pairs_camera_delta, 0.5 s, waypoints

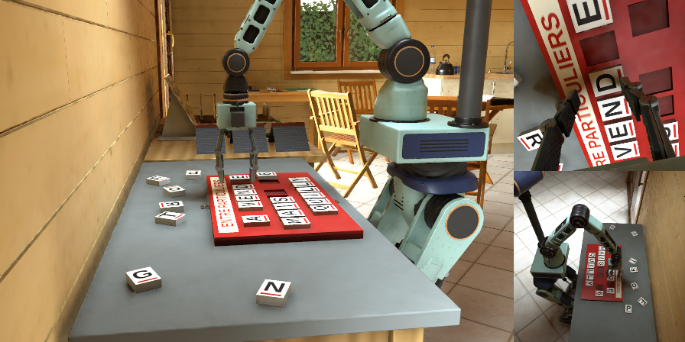R -51 8 1293, 1 97 23, 99 -4 13, 66. Base. Camera 359, 0 -97 -23

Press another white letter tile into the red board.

position x=-146 y=+26 z=-94 rotation rx=+0.1 ry=-7.3 rz=-2.0 | base forward=+0 left=+0 turn_left=+0.0
